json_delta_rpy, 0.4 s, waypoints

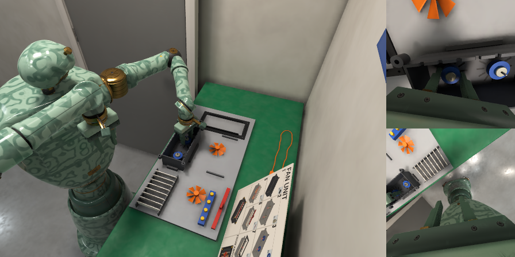R 313 30 292, 0 1 -100, -4 -100 -1, 40. L 336 391 36, 0 0 -100, -2 -100 0, 42. Camera 887 -198 918, -46 53 -71, 76 65 -1

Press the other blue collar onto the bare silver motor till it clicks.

{"right": {"position": {"x": -0.7, "y": -0.2, "z": 0.5}, "rotation": {"roll": -0.5, "pitch": 0.1, "yaw": 0.3}}, "left": {"position": {"x": -0.2, "y": 0.2, "z": 4.1}, "rotation": {"roll": -0.1, "pitch": 0.0, "yaw": 0.0}, "grip": 0.29}}
